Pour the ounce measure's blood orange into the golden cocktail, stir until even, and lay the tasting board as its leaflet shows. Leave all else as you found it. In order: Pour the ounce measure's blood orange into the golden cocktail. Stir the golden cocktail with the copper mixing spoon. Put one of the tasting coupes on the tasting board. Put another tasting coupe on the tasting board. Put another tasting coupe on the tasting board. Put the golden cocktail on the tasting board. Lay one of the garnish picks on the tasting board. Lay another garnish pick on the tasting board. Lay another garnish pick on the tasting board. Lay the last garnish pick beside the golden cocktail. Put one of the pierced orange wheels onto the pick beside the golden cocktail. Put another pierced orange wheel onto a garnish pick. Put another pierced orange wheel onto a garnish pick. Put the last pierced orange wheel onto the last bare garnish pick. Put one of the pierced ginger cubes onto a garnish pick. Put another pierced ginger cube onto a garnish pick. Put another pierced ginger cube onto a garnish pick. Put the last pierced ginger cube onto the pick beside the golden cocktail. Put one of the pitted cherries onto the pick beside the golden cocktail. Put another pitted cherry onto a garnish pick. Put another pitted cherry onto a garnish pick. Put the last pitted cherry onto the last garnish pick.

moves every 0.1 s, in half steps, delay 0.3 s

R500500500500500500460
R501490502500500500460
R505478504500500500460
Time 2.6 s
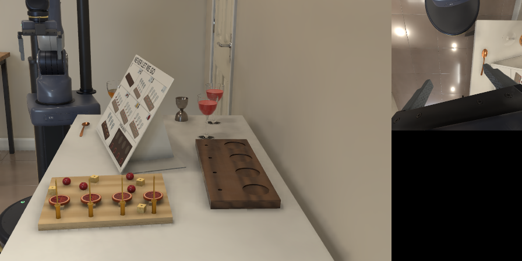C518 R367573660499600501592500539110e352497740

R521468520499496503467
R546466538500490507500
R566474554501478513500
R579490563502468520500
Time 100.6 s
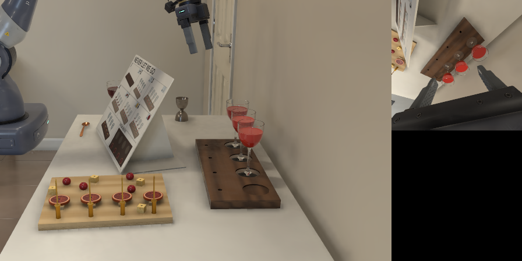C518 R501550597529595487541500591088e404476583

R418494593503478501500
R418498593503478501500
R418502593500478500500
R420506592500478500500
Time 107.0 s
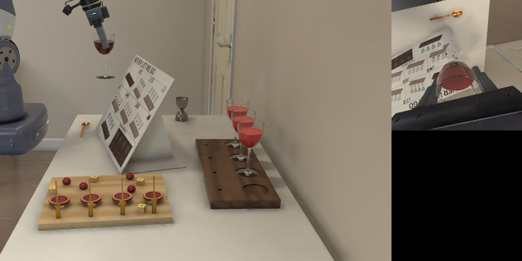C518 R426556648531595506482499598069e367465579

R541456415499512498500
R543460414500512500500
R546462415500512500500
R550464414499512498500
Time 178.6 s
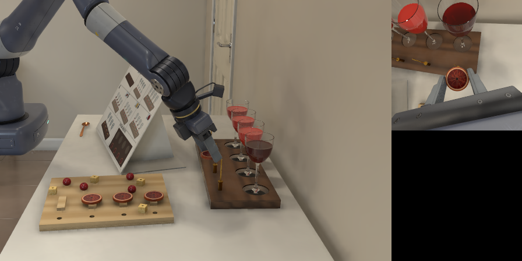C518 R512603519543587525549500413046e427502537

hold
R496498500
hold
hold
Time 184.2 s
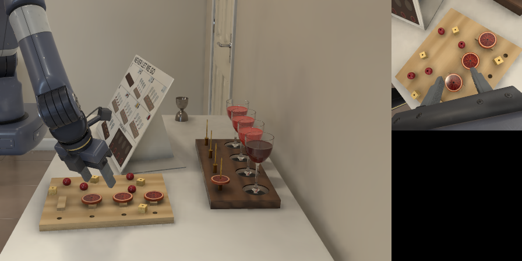C518 R444616502521587545591500459058e403497515

hold
hold
hold
hold
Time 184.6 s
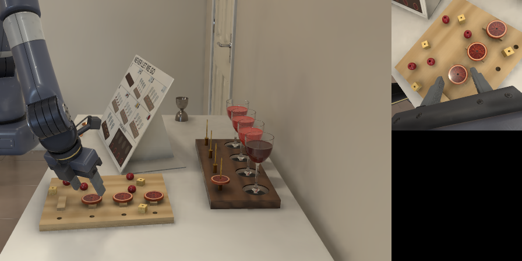C518 R442619501520586546592500460058e402499513

hold
R501498502
hold
R501500502
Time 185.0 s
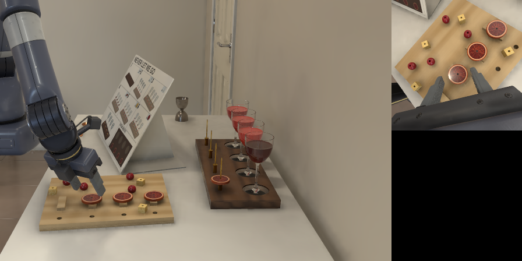C518 R442619501520587546592500460058e402499514

hold
hold
R502504506
R504512509
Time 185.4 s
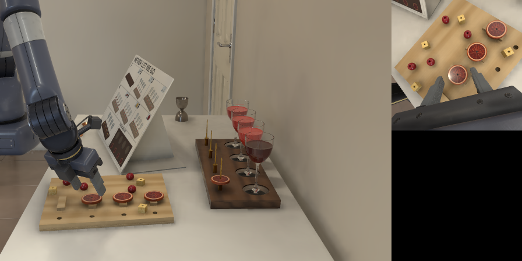C518 R442619501520587546592500460058e403499514

R503522512
R502528510
R502526506
R501516502
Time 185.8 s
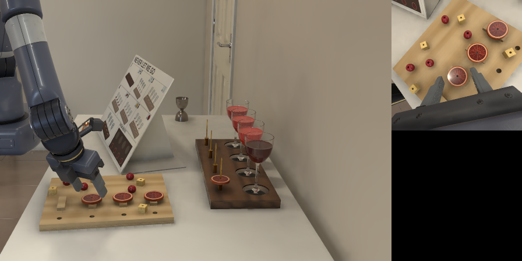C518 R443622503520587546592500460058e404501513

R498508501
hold
hold
hold
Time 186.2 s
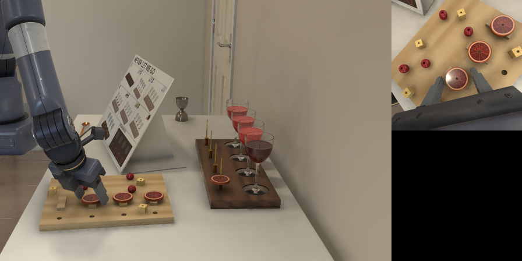C518 R443626503520586546592500460058e405503512

R501498502500500500480
hold
hold
R498500501
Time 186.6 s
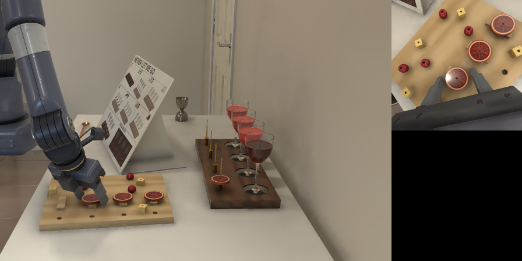C518 R443626503520586546592500460054e405503512

hold
R498496501
R501484502
R504470505500502500500
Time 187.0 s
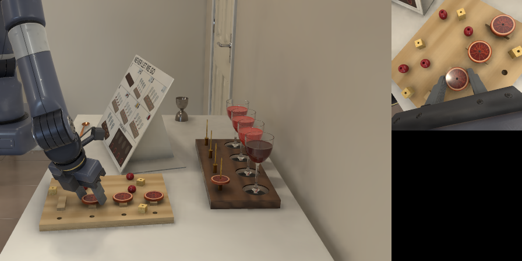C518 R443626503520586546592500460046e405503512

R522450517500504500500
R546436534500510500500
R570436547500518500500
R587444558500526500500
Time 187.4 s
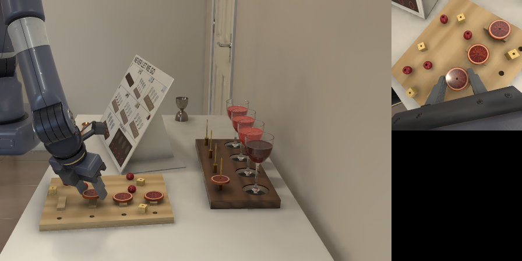C518 R445620505521586546591500458046e405499515

R594452564502530499500
R597460565502530499500
R599466566500530500493
R600470568499532498504
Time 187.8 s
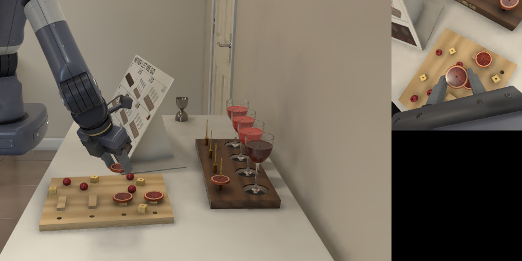C518 R463608516528587541582500443044e408491528

R599476566501532497500
R599478564501530497500
R596486563499528498500
R588492560500526500500
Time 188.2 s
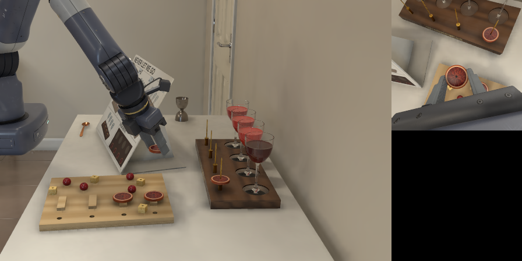C518 R485602530537587533567500426044e414489540

R573502548502520499500
R559508539501514497500
R536514525499508498500
R518514512
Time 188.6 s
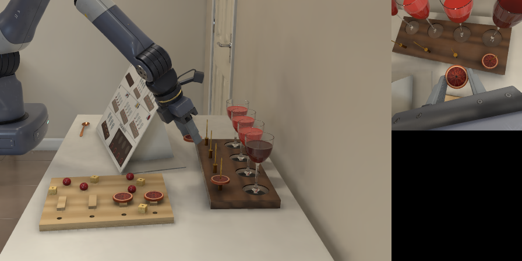C518 R504600542542587526552501415044e422491549

R506508504
hold
hold
hold
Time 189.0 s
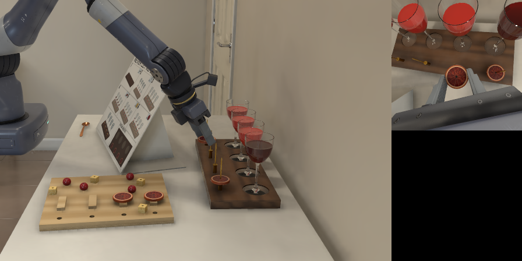C518 R510603546543587524549500413044e426494551

hold
hold
R497498499
hold
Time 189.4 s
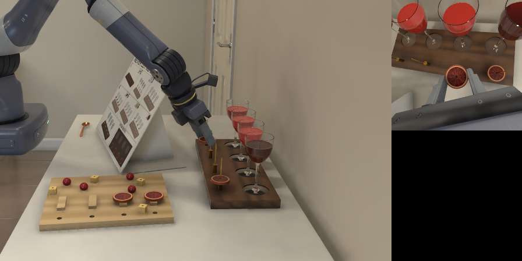C518 R510603546543587524549500413044e426494551

hold
hold
R506500504
R515500511
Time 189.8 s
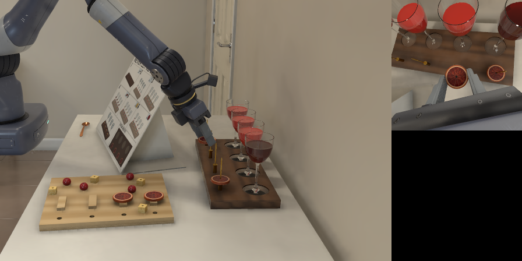C518 R510603546543587524549500413044e426494551

R521502515
R524500516
R518500512
R509500507
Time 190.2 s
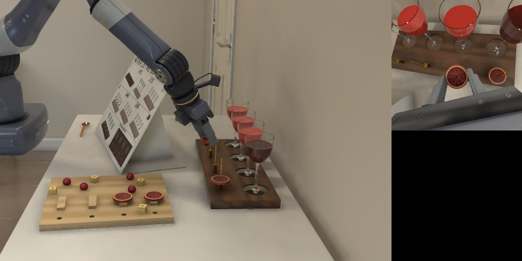C518 R513603548543587524549500413044e427496552

R503504503
R500506500
R497510499
R497512499
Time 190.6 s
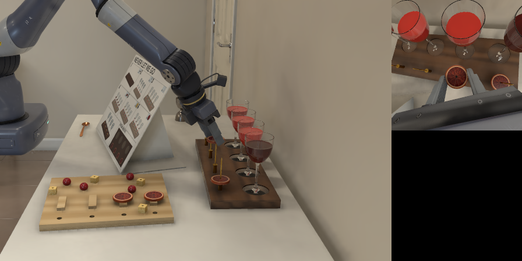C518 R516604550543587524549500413044e429497553

R498508501
hold
hold
hold
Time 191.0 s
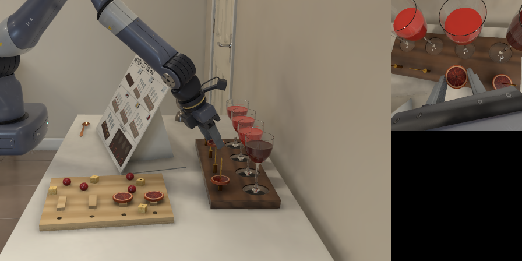C518 R516606550543587524549500413044e430499552

R497510499
R497522499
R499532498
R500538500
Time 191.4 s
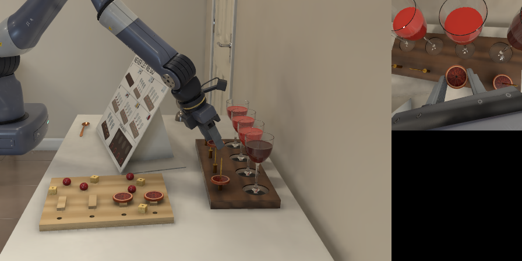C518 R516607550543587524549500413044e430499552

R498542501
R498542501
R497532499
R497522499
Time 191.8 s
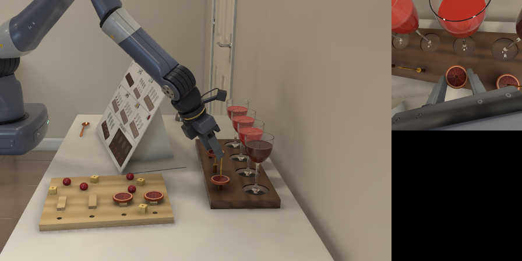C518 R516616550543587525549500413044e434504551

hold
R498502501
hold
hold
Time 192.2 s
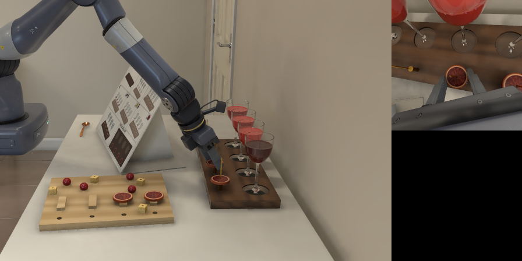C518 R516621549544587524549500413044e436507551

R498498501
hold
hold
hold
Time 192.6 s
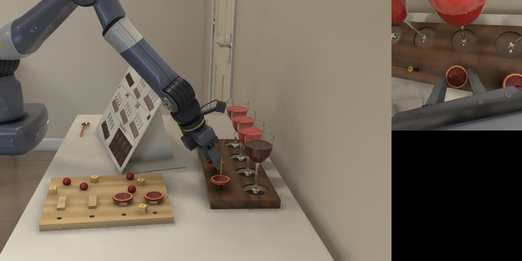C518 R516621549544587524549500413044e436507551

R497500499500500500514
hold
R495490498
R490476496
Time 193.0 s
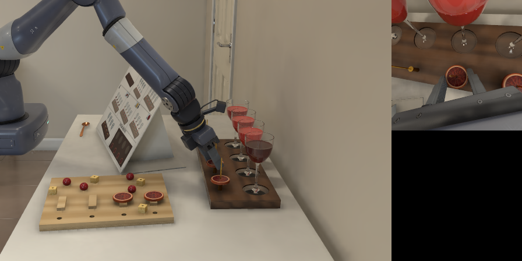C518 R516621550544587524549500413044e436507551

R473462481500496500500
R456456464500490500500
R436462446500480500500
R424474438500474500500
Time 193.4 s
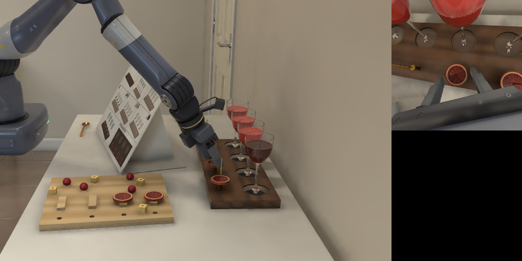C518 R513616548543587525550500413058e433503550

R414482431500470500500
R412490430500468500500
R411498428500468500500
R411502428501468502500
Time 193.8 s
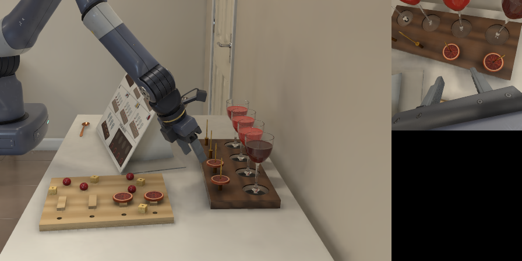C518 R497610535538587532565500424058e424497541

R411508428499468503500
R412514430498468501500
R421518437500472500500
R431522446501476502500
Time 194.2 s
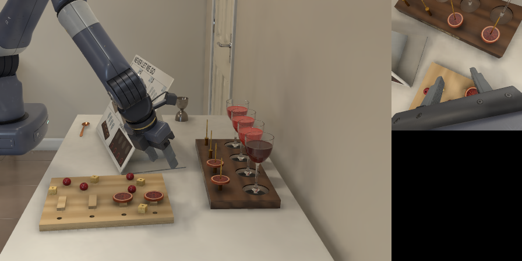C518 R478611520530587540581500441058e417497530

R444526456499482503500
R456526466498488501500
R473522481500494500500
R487518490
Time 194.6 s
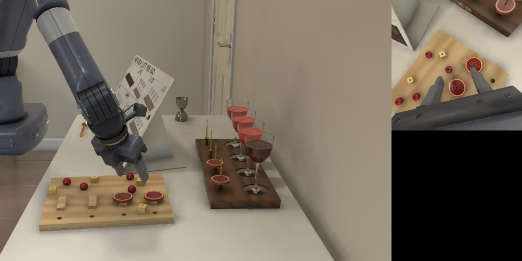C518 R463615508522587545590500457058e412500520

R495510498
hold
hold
R500498500
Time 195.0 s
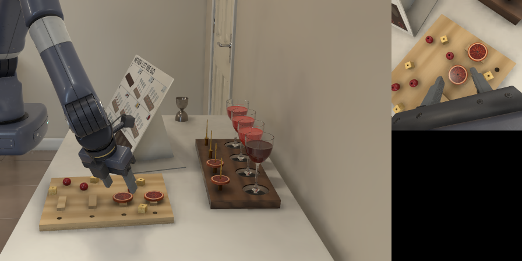C518 R459619505520586546591500459058e412503517

R500500500
R502506506500498500500
R504512509
R504522511
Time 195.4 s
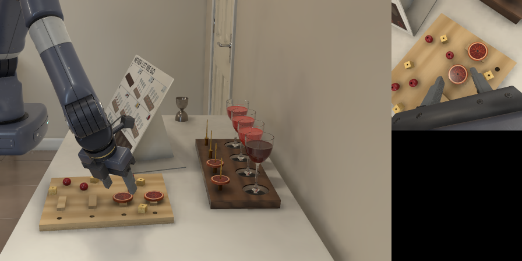C518 R459619505520587546591500459058e412503517

R502528510
R500524506
R499516503
hold
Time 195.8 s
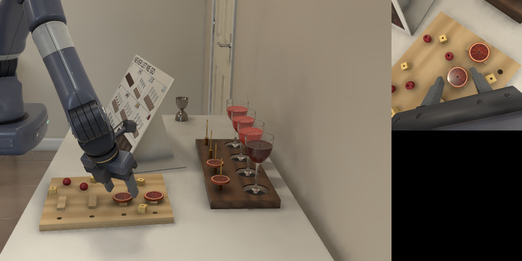C518 R460624506520587546592500460058e414506516

hold
hold
hold
hold
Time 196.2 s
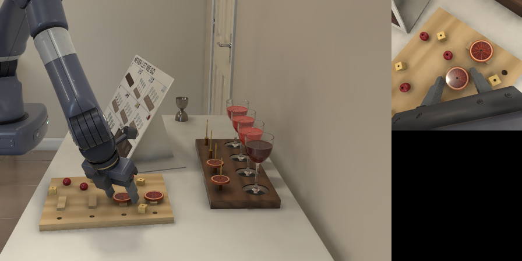C518 R460626507520586546592500460058e415507516

R501500502
hold
hold
hold
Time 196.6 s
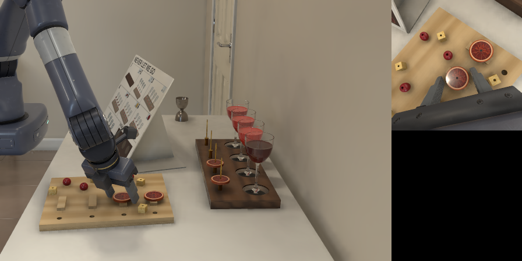C518 R460626507520587546592500460058e415507516

R498498501500500500481
hold
hold
hold
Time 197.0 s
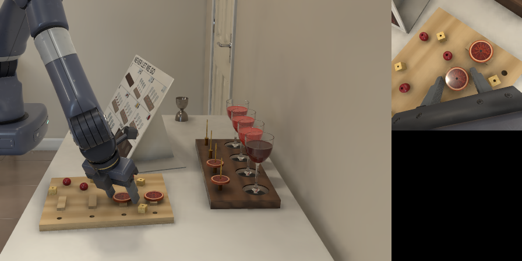C518 R460626507520587546592500460053e415507516

hold
hold
R501488502500500500490
R503474507
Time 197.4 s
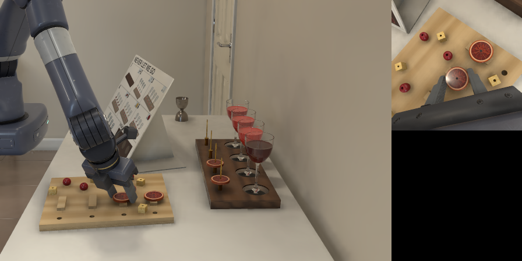C518 R460626507520586546592500460046e415507516

R517462526
R534456547
R551458570500502500500
R562460585
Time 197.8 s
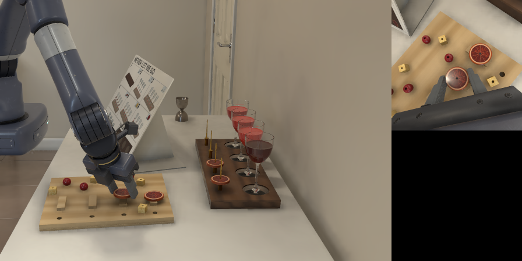C518 R462621509520587546592500460046e414504519

R567464592500502500500
R567466594
R570470595501502497500
R569472593501504497500
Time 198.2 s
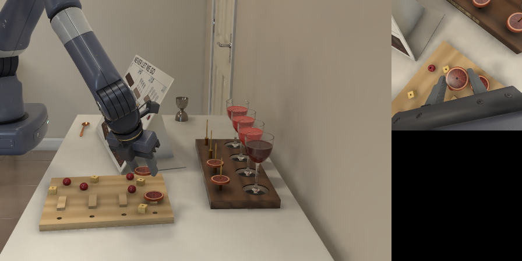C518 R475613526520587545591500459046e419498531

R569474593
R569474593500502500500
R567478592500504500500
R566480590
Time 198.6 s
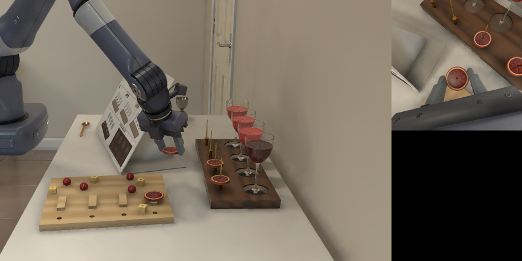C518 R491607546521587545590500457046e424496544

R556486577
R543490560
R529496540502502499500
R517498526
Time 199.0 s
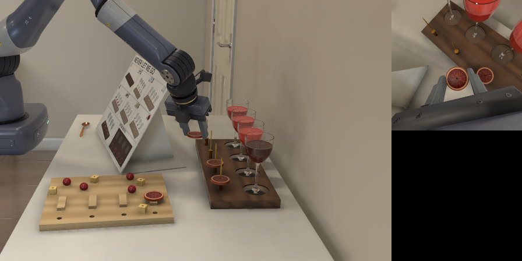C518 R505603565522587544590500456046e430498555

R506498510
hold
hold
hold
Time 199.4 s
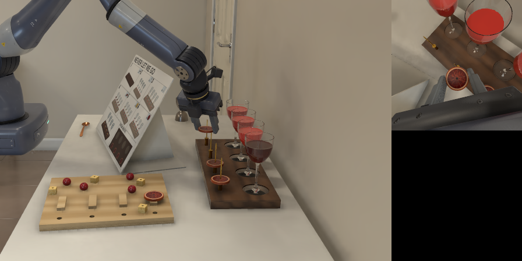C518 R510603571522587544589500455046e432500558

hold
hold
hold
R501500508
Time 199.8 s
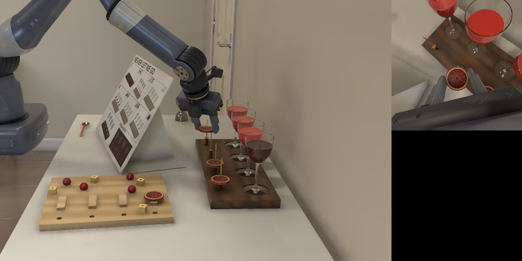C518 R510603571522587544589500455046e432500558

R507500519
R511500528
R513500532
R510500524
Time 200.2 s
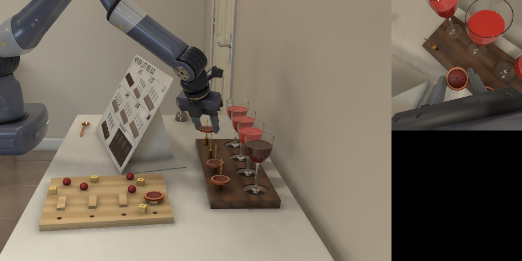C518 R511603573522587544589500455046e433500559

R505500513
R500502504
R498506501
R497512499
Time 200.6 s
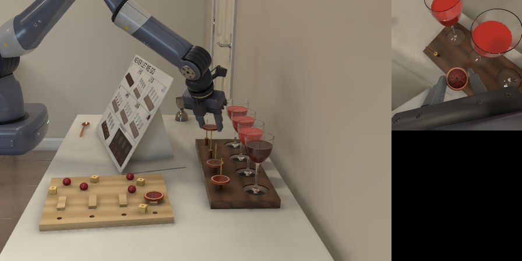C518 R513604578522587544589500455046e434501561

R497512499
R497508499
hold
hold
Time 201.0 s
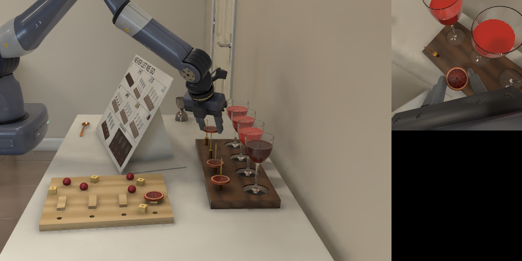C518 R513606578522587544589500455046e435502561

hold
R498510501
R498522501
R497532499
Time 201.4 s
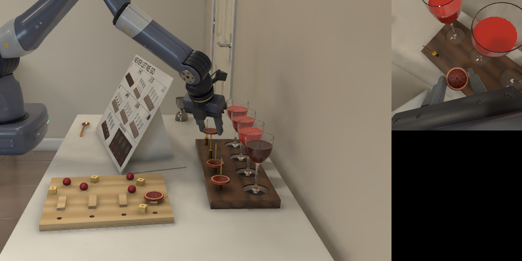C518 R513607578522587544589500455046e435503561

R499536498
R499542498
R498540501
R497532499499500498500
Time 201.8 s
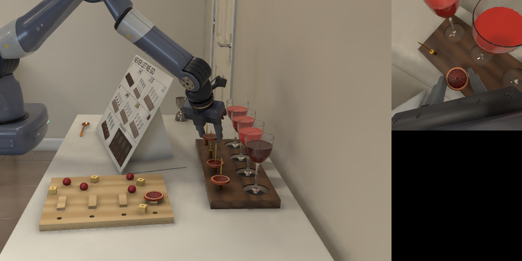C518 R513613578522587544589500455046e438507561

R497522499
R497510499
hold
hold
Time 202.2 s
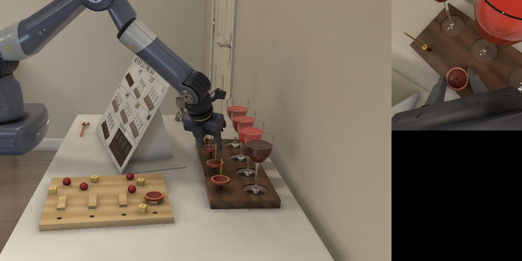C518 R513621578523587544589500455046e440511560

R498498501
hold
hold
hold
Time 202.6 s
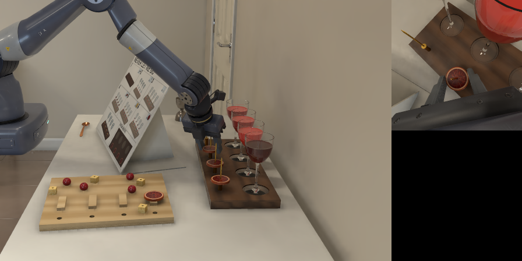C518 R513621578523587544589500455046e440511560

R497500499500500500512
hold
R497492497500498500500
R495478493500494500500
